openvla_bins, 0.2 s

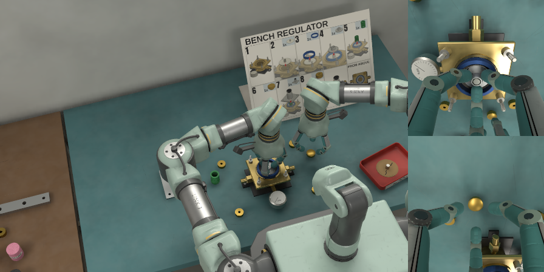R 328 29 1811, 7 61 79, -26 77 -58, 41, tips 0 -28 147, 25 14 147, -25 14 147. L 190 89 1759, 7 61 79, -70 -53 48, 17, tips 0 17 147, 14 -7 146, -15 -7 146. Base. Camera 1523, -7 -61 -79

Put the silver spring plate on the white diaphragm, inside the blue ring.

128 128 128 128 128 128 74 128 128 128 128 128 128 128 128 128 128 127 127 128 128 128 34 128 128 128 128 128 128 128 128 127 128 128 128
